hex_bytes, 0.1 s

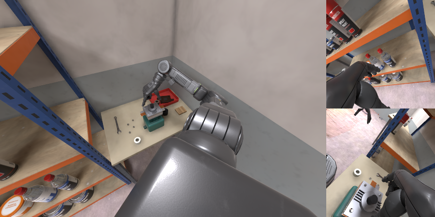R -73 472 491, 0 100 1, -88 0 -47, 71, tips 15 -13 123, 16 104 124, 6 44 75, -10 40 66, -21 39 59. L -394 574 -70, 0 100 0, 80 0 -60, 96, tips 15 12 123, 21 -106 124, 4 -106 125, -13 -107 122, -28 -104 102. Base. Head -58 47. Camera 717, 0 74 68, 100 0 0

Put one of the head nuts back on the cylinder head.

79482A7E7800800800445800800800800800800800800800800800800800800800800800800800800800000800800800800800800800800800800800800800800800800800800800800
